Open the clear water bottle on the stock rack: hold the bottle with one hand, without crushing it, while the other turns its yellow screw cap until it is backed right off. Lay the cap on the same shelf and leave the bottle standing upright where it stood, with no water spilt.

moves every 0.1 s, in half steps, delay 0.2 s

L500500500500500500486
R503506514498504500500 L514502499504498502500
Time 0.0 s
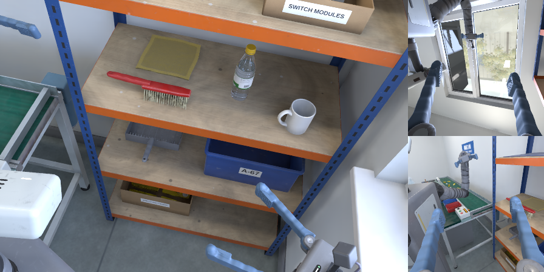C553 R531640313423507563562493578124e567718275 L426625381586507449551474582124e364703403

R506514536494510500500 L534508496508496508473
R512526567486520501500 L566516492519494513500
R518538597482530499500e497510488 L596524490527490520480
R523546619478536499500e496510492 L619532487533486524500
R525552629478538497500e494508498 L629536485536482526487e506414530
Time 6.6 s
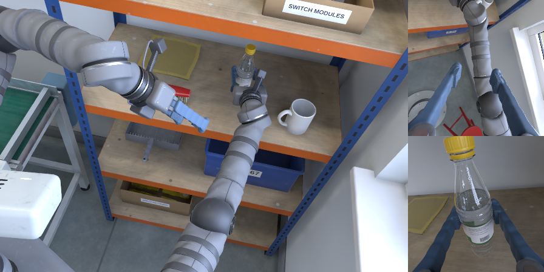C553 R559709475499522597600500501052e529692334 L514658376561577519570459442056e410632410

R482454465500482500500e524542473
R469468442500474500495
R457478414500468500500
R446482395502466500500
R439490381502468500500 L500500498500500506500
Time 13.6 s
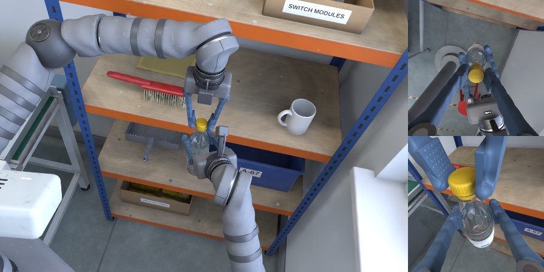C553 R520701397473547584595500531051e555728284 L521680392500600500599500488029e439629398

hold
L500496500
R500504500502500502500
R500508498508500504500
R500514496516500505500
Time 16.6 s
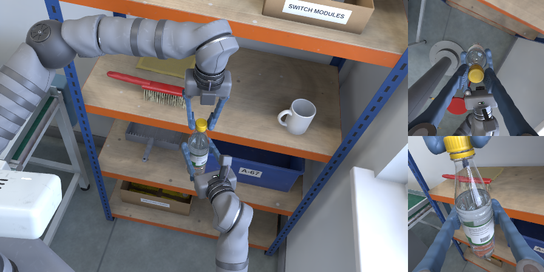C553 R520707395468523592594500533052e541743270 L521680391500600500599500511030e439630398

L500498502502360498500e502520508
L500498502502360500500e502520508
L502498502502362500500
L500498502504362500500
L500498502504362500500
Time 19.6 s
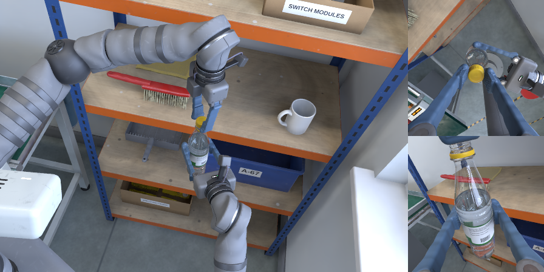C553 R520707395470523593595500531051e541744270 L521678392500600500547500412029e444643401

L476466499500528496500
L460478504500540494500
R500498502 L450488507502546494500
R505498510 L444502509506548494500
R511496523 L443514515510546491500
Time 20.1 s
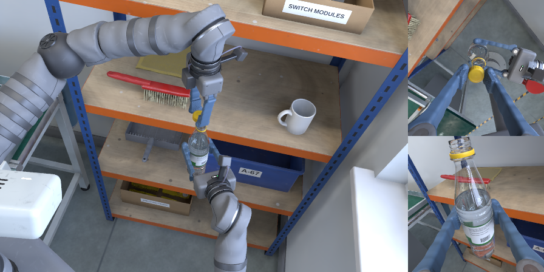C553 R520707395470523593595500531051e540744270 L518672392502600500535500406029e440639402

R521494543 L443530521514544491500
R530492560 L448542529515544489500
R539488582e508472570 L456556537517544489500
R548482597500498500500e511462584 L464566544520544491500
R550474609 L473576552522542491500
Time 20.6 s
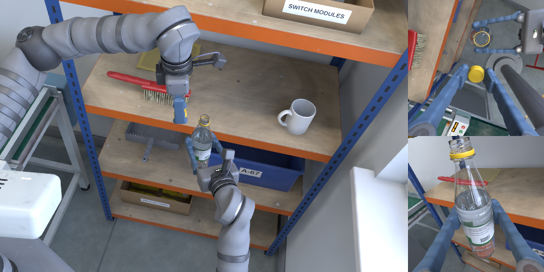C553 R523706401470523593595500531051e542742275 L506676395510599506503506400029e426644410

R555470613500496500500 L483584559522542493500
R557468615 L494592566520542493500
R557470617500498500500 L504596574518544495500
R559472619e500422598 L515598579516546499500
R559474619500504500500 L523596585514548501500
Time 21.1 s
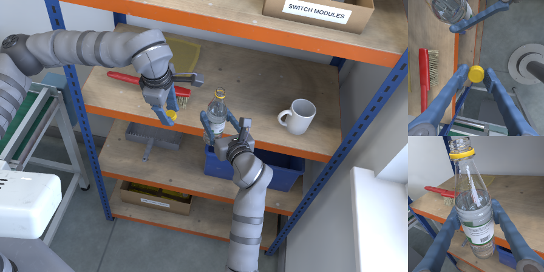C553 R533702423467523592594500534051e545731293 L501691406519597516473521406029e412656416

R559480619500510500500 L531592588510548505500
R559484619500516500500 L537588588506546508500
R559494619500522498500 L543582586505546510500
R559504615500526498500 L545574582503546512500
R554516605500530498500 L545564578501544514500
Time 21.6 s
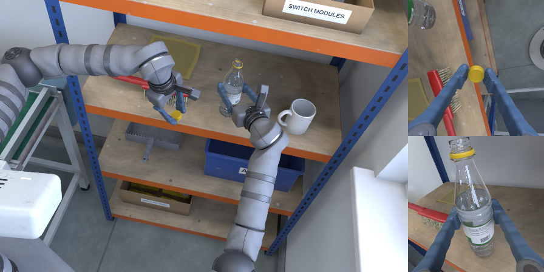C553 R545697448469522593595501532051e544714314 L506711424523596516443527423029e410667417

R547524593500534500500 L542554572499542514500
R538532576498534500500 L540544562497536514500
R529536558498530500500 L535536552499532514500
R520540537498522500500 L526530537499524512500
R513542521500514500500 L519528525500518508500
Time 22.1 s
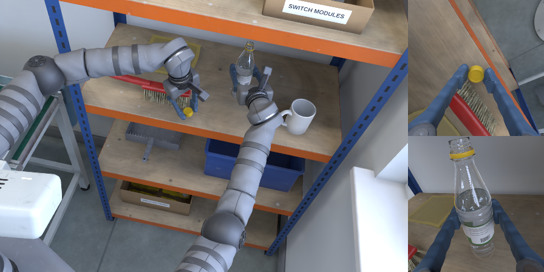C553 R556700470488522597599500512051e535697329 L515725440517598509419519445029e423669414

R507536510500508500500 L511526513500512504500
R502528504 L504526506
hold
R500506500 L500508500
hold
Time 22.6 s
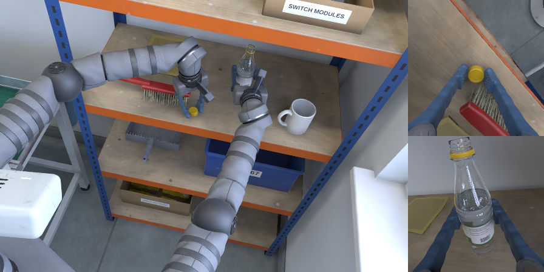C553 R559708475499522597600500502051e530692333 L519732445513599506411514456029e433670410

hold
hold
R500500500
hold
hold
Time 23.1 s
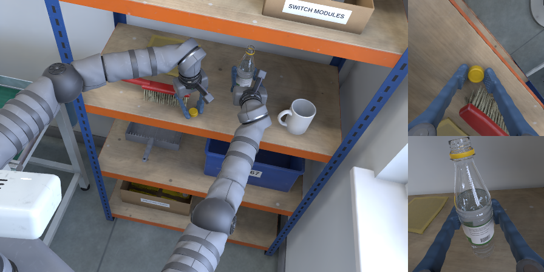C553 R559709475499522598600500501051e530692334 L519732445513599506411514456029e433670410

hold
R500500500500500500526 L500504500500498500513
hold
hold
hold
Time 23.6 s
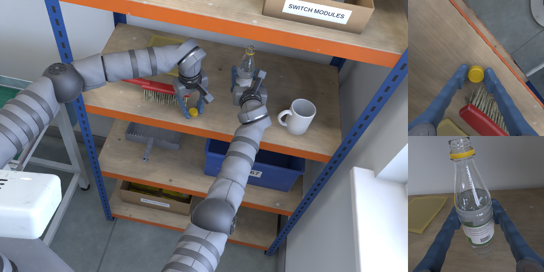C553 R559709475499522598600500501051e530692333 L519732445513599506411514456029e433670410

hold
hold
R500502500500500500522 L498506498500500500508
R502502492498500500500 L498496498
R501504478498498500500 L496484498
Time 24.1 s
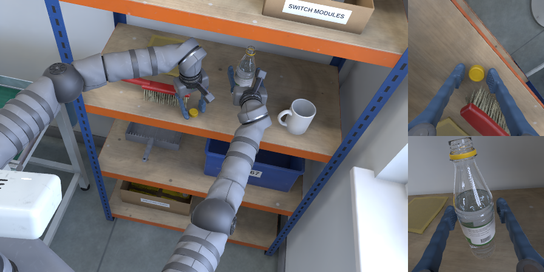C553 R559709475499522598600500501078e530692333 L519732445513599506411514456042e434670410

R501504454494494500500 L491468488506498496500
R502504432492488502500 L487454475513498489500
R503504408486480503500 L471458454521496483500
R504506390482474503500 L458464438529498476500
R505506378478472499500 L444470431532500472500
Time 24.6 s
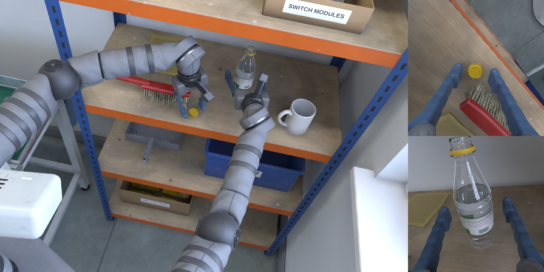C553 R560709469496525597600500504100e534702327 L518728444515598509412517456050e429668412

R505504372476476497500 L434472432534502470500
R503500378480484495500e569530414 L430474438530504470500
R504498392486492493500e554530421 L431476444527502474500
R503498416492496494500 L441480455521502481500
R505498440 L454484469515500487500
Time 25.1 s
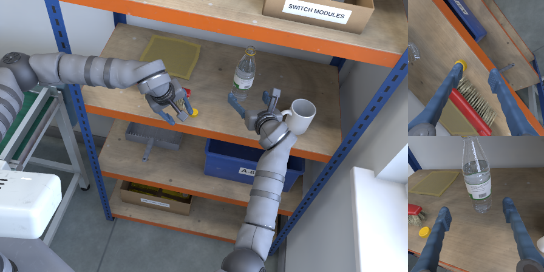C553 R561710445482538591598501518100e550712309 L507721431533589531418544462050e403671417

R504498464498496500500 L473492482510500493500
L487496491
hold
R500500500 L500500500500500500500
hold
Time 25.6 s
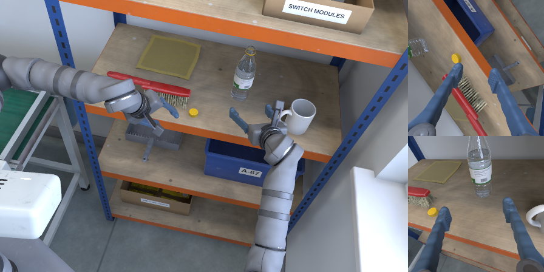C553 R561710432482542589598500520100e556715300 L498718425542581541423556468050e390672417

R500500500
L500500500
hold
hold
hold
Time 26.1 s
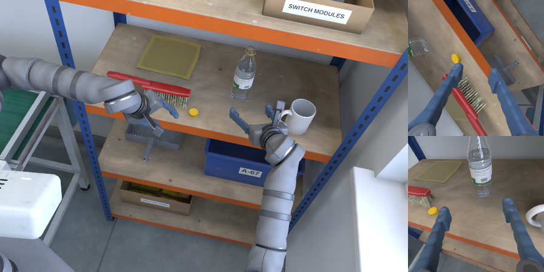C553 R561710432481542589598500521100e556715300 L498718425542581541423556468050e390672417

hold
hold
hold
hold
hold
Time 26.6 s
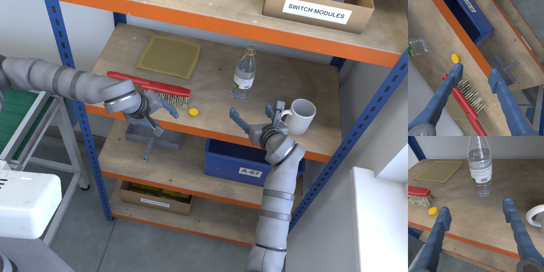C553 R561710432481542589598500521100e556715300 L498718425542581541423556468050e390672417

done
